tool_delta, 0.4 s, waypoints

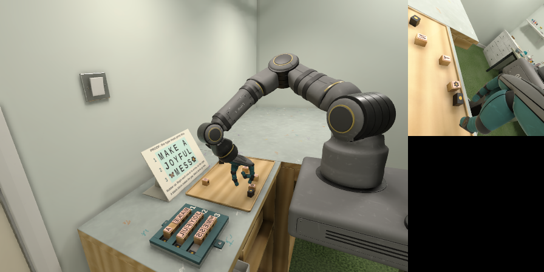R 106 379 628, 0 100 1, 99 0 17, 20, tips 13 17 105, 13 62 105, 5 36 62. Base. Camera 452, -2 31 95, 100 7 0

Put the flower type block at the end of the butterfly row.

R538544512500500567500t500500500i500501500m500500500 B500500500
